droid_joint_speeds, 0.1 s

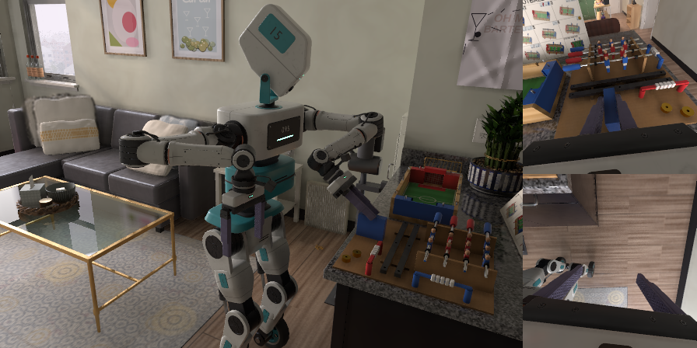R joints 51 99 -48 133 -84 89 -144, 287 -389 78, 0 0 -100, 0 -100 0, 128. L joints 95 9 -107 116 -141 99 118, 503 20 90, 80 11 -59, 15 -99 1, 27. Torso joints 385. Base. Camera 955 -1165 655, -58 74 -34, 78 62 2

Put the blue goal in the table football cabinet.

[0.00, 0.00, 0.00, 0.00, 0.00, -0.01, 0.00, 0.00, 0.04, -0.02, 0.04, 0.01, 0.05, 0.02, 0.00, 0.86, 0.001, 0.000, 0.000, 0.00]
